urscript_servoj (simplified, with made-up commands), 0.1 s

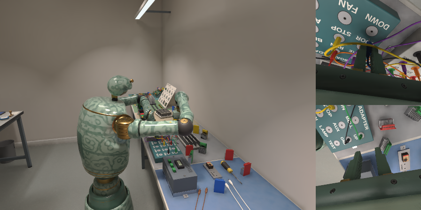R joints 104 39 -73 103 148 -138 -134, 494 -184 223, -1 -1 -100, 94 -33 -1, 27. L joints 104 15 -100 121 102 -104 142, 412 14 86, 31 1 -95, 0 100 1, 10. Torso joints 251. Base. Camera -186 -1147 730, 45 85 -28, 88 -47 -1
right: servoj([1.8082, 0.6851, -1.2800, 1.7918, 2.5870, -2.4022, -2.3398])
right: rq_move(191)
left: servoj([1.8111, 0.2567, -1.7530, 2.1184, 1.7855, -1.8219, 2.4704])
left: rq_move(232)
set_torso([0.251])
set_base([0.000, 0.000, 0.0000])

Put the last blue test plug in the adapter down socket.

right: servoj([1.8089, 0.6861, -1.2799, 1.7925, 2.5876, -2.4017, -2.3387])
left: servoj([1.8122, 0.2492, -1.7692, 2.1525, 1.7730, -1.8228, 2.5152])
left: rq_move(255)
set_base([0.000, 0.000, 0.0002])
